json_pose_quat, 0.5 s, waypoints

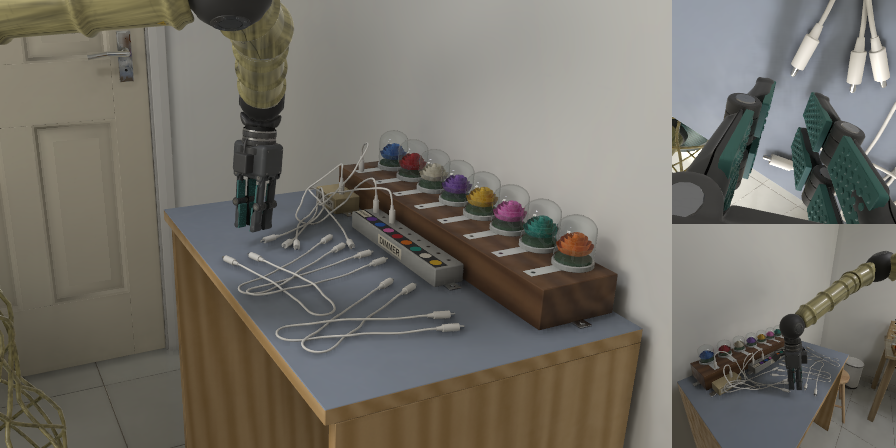R 638 18 58, -10 -9 -99, 64 -77 0, 26. Base. Camera 460 -1414 591, 22 91 -35, 97 -23 1
{"arm": {"position": [0.638, 0.018, 0.058], "rotation": [0.023, 0.939, 0.338, -0.062], "gripper": 0.026}, "base": [0.000, 0.000, 0.000]}

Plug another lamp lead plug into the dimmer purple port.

{"arm": {"position": [0.666, 0.040, 0.087], "rotation": [0.119, 0.885, 0.318, -0.318], "gripper": 0.050}}
